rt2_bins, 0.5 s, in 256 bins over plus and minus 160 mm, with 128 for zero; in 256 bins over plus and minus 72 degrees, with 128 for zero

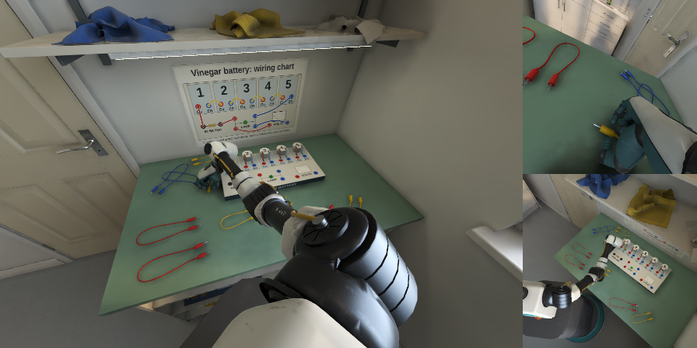R 572 -319 859, -11 13 -98, 75 66 0, 13, tips 17 27 106, 17 67 108, 7 43 74, -10 40 66, -21 39 59. Base. Head -50 45. Camera 49 -67 1503, 44 -54 -71, -77 -64 1

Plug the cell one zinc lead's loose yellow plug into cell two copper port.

0 128 128 118 128 128 128 220 128 128 128 128 128 128 128 128 128 128 128 128 128 128 128 128 128 128 128 128
